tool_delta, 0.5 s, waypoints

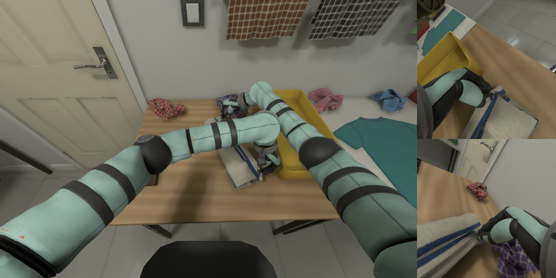R 69 486 517, -25 97 -9, -71 -12 69, 0, tips 13 33 105, 18 41 105, 4 42 106. L 180 484 240, -32 94 -12, -95 -32 -2, 0, tips 14 -36 102, 18 -48 105, 4 -47 104. Base. Head 0 43. Camera 544, 0 78 62, 100 0 0

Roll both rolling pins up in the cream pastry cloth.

R495496511495509500500t505537478i496477486m500486492 L497494512500500500500t503474485i498520490m500509496 B500500500
